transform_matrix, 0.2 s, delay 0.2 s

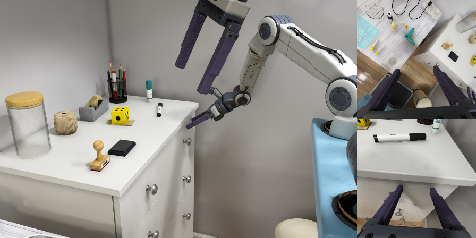R 805 -490 107, 82 0 -58, 0 -100 0, 66. L 601 195 489, 39 1 -92, 67 -69 27, 80. Camera 442 724 622, 31 -88 -37, -94 -33 0
right matrix: 0.577 0.000 0.817 0.805 0.002 -1.000 -0.001 -0.490 0.817 0.002 -0.577 0.107; gripper: 0.066
left matrix: 0.636 0.665 0.391 0.601 0.719 -0.695 0.012 0.195 0.279 0.274 -0.920 0.489; gripper: 0.080

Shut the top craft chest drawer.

right matrix: 0.570 0.000 0.821 0.778 0.000 -1.000 0.000 -0.490 0.821 0.000 -0.570 0.114; gripper: 0.080
left matrix: 0.636 0.666 0.391 0.601 0.719 -0.694 0.012 0.195 0.279 0.273 -0.921 0.489
